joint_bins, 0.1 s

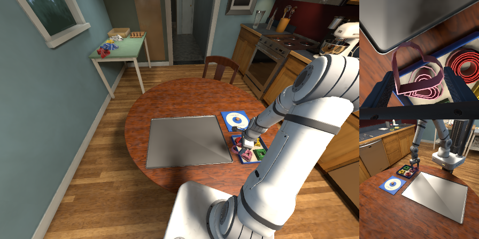R joints 9 30 126 0 23 82, 470 -67 837, 0 0 -100, 100 -1 0, 71. Torso joints 488. Base. Camera -3 176 1517, 62 22 -75, 33 -94 0

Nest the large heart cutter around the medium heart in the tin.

135 131 124 130 129 133 157 128 128 128 128
